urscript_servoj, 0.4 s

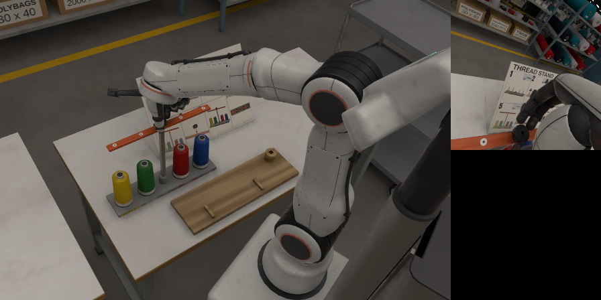R joints 0 -1 122 -61 51 73, 569 -105 1059, 3 -3 -100, 58 -82 4, 34, tips 21 38 176, 34 94 178, 9 94 178, -15 57 94, -30 55 85. Torso joints 552. Base. Camera -15 523 1890, 34 -58 -74, -81 -58 8
servoj([0.0063, -0.0089, 2.1305, -1.0643, 0.8860, 1.2672])
rq_move(191)
set_thumb([0.021, 0.038, 0.176])
set_index([0.034, 0.094, 0.178])
set_middle([0.009, 0.094, 0.178])
set_ring([-0.015, 0.057, 0.094])
set_little([-0.030, 0.055, 0.085])
set_torso([0.552])
set_base([0.000, 0.000, 0.0000])

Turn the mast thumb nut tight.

servoj([-0.0054, 0.0052, 2.1109, -1.0764, 0.9310, 1.2896])
rq_move(222)
set_thumb([0.021, 0.047, 0.177])
set_index([0.034, 0.085, 0.178])
set_middle([0.009, 0.084, 0.178])
set_ring([-0.014, 0.057, 0.093])
set_little([-0.030, 0.056, 0.084])
set_base([0.000, 0.000, -0.0001])
